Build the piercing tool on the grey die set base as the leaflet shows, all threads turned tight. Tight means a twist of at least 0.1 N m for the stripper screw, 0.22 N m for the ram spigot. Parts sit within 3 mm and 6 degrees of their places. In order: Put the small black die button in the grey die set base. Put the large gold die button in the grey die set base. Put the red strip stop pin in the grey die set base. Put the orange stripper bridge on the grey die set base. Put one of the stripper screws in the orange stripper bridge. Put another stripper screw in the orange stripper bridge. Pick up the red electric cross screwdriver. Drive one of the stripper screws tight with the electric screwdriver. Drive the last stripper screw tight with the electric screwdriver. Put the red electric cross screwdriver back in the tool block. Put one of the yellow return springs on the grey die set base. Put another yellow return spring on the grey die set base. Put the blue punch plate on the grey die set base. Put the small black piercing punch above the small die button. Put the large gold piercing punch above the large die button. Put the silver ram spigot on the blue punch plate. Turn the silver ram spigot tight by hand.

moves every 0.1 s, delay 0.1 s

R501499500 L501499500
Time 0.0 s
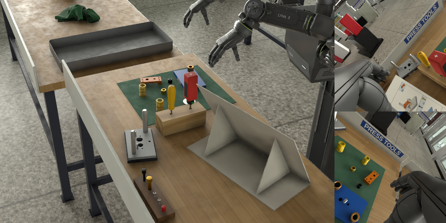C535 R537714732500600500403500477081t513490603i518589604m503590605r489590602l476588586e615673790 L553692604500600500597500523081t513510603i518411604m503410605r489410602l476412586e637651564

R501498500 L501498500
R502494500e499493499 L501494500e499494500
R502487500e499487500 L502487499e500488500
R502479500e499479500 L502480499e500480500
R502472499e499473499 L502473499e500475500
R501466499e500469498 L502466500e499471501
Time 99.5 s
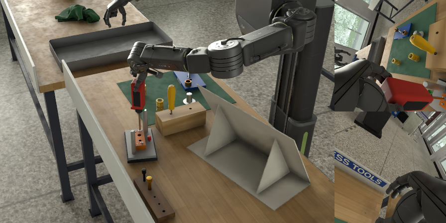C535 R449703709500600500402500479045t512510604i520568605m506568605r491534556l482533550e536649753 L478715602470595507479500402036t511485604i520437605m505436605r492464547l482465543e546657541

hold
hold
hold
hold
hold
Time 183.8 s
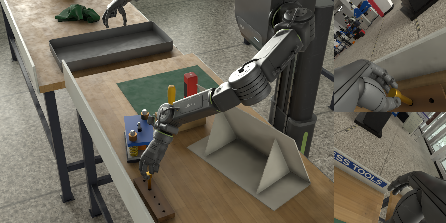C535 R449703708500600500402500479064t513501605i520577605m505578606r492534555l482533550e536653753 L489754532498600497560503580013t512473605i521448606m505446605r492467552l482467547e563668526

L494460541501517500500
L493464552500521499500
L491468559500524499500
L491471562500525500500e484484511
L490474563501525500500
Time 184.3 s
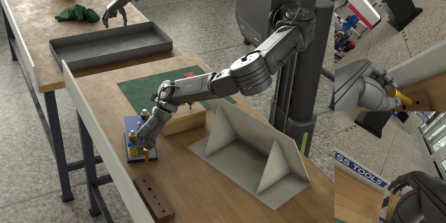C535 R449703708500600500402500479064t513501605i520577605m505578606r492534555l482533550e536653753 L486739547498600498575503566013t512473605i520448605m505446605r491466552l482466546e561660526

L490476563501525500500
L491478563501525500500
L491479563501525500500e479489519
L491481563501525500500
L491485562501525500500
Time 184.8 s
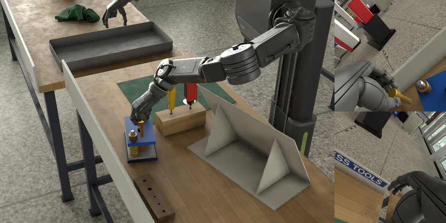C535 R449703708500600500402500479064t513501605i520577605m505578606r492534555l482533550e536653753 L481729572497600499593503537013t512473605i520448605m505446605r491466552l482466546e554655531

L491492560501524500500
L492501555500523500500e479502526
L495517540500517500500e481510525
L497529524
L500534510
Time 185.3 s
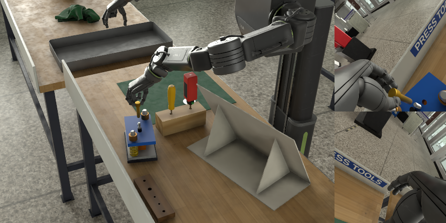C535 R449703709500600500402500479064t513501605i520577605m505578606r492534555l482533550e536653753 L477728595498600500600502506013t512473605i520448605m505446605r491466552l482466546e546654541

L501530502
L502519499
L502510499
hold
hold
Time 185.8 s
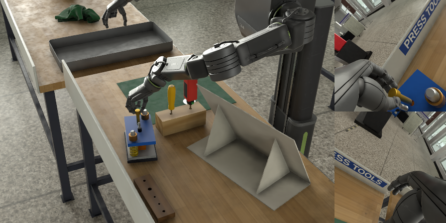C535 R449703708500600500402500479064t513501605i520577605m505578606r492534555l482533550e536652753 L477738597498600500600502502013t512473605i520448605m505446605r491466552l482466546e544661544

hold
hold
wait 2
L501501499
L501502499
L502503499
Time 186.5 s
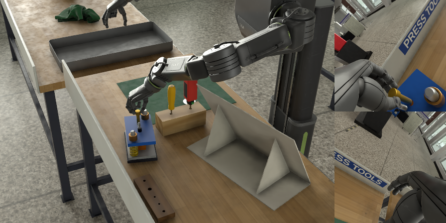C535 R449703708500600500402500479064t513501605i520577605m505578606r492534555l482533550e536652753 L477739597498600500600502502013t512473605i520448605m505446605r491466552l482466546e544661544

L502504499
L502504499
L501504499
hold
hold
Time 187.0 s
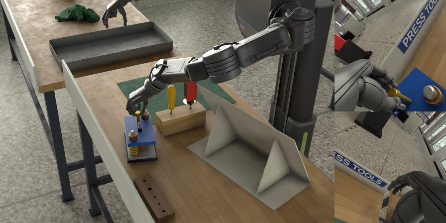C535 R449703708500600500402500479064t513501605i520577605m505578606r492534555l482533550e536652753 L477741597498600500600502502013t512473605i520448605m505446605r491466552l482466546e544663544

hold
hold
L502504500
L502510500
L502514500
L502515500
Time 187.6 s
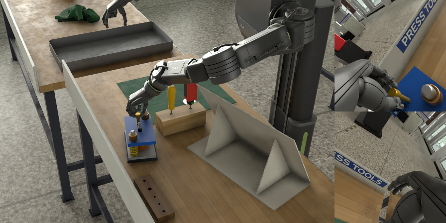C535 R449703708500600500402500479064t513501605i520577605m505578606r492534555l482533550e536652753 L477743597498600500600502502013t512473605i520448605m505446605r491466552l482466546e544664545

L502514500
L502513500
L502512500e498506505
L502511499
L501510499
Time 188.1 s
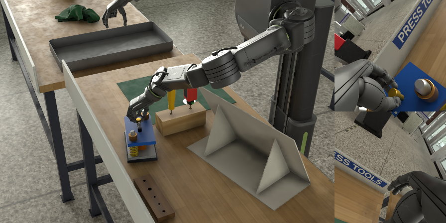C535 R449703708500600500402500479064t513501605i520577605m505578606r492534555l482533550e536652753 L477748598498600501600502502013t512473605i520448605m505446605r491466552l482466546e544668546

L501509499t500497499
Lt500499500i500501500m500501500
Lt500501500i500499500m500499500
Lt500501500i500498500m500498500
Lt500502500i500498500m500497500
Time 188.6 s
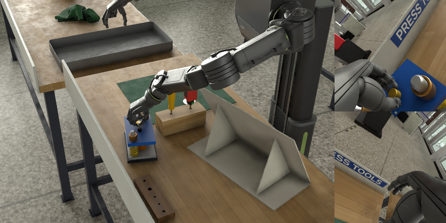C535 R449703708500600500402500479064t513501605i520577605m505578606r492534555l482533550e536653753 L477751598498600500600502502015t512474605i520447606m505445606r491466552l482466546e544670547

Lt500502500i500497500m500497500
Lt500504500i500496500m500497500
Lm500499500r500500502l500500501
hold
Lt501501500l500500501
R502498499t500503500i500498500m500498500 L502498499r500500502l500500501
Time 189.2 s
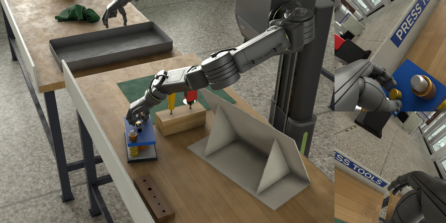C535 R449703708500600500402500479064t513501605i520577605m505578606r492534555l482533550e536653753 L477751598498600500600502502024t512479605i520442606m505442605r491466553l482466547e544670547

R507492497500498500500t500508500i500492500m500492500 L502490499l500500501
R513487493500496500500t500512500i500489500m500488500 L502479499l500500501
R527493486500492500500t500503500i500499500m500499500 L502464497r500500501
R539505479500488501500t500511499i500496500m500496499r500500499l500500499 L505453491500499500500e504469486
R551519474500484501500t500502500i500496500m500496500r500501500l500501500 L511450477500498500500e512464476
R557528470500482501500t500504500i500497500m500496500r500501500 L517453461500496500500e522463467
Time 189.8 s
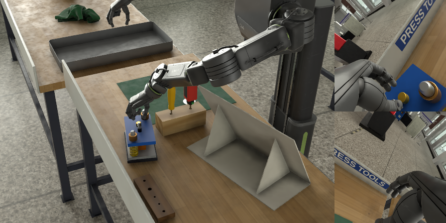C535 R455701705500600500404500473047t513511605i520570606m505570605r492534555l482533550e539653755 L477743597498600500600502502024t513479605i520442606m505442605r491466555l481466549e545664544

R560533468500481500500t501513498i499492499m500491498r500500498l500500498e522506509 L522459448500495499500
R561535467500480500500t500502500i500498500m500498500r500499500l500499500 L524464441501494499500
R560537467499480500500t500497500m500501500 L525467437500493499500
R559538468499480500500i501503500 L526469437500493499500e548478461
R559540469499481500500 L526470436500493499500e550479465
